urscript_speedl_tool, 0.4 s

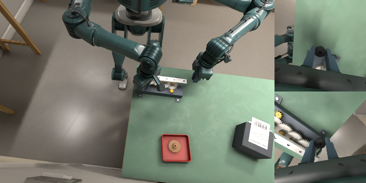R 63 633 318, 0 100 -1, -72 -1 -70, 27. L 309 650 380, 0 100 -1, -10 -1 -99, 26. Base. Camera 735, 4 91 42, 100 -5 0

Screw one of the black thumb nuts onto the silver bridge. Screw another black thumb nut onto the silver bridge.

speedl(in_tool([-0.082, -0.077, -0.040, -0.01, 0.03, -0.37]), a=5) # right
rq_move(202) # right
speedl(in_tool([-0.083, 0.049, -0.080, 0.00, 0.00, -0.60]), a=5) # left
rq_move(203) # left
set_base([0.000, 0.000, 0.000])
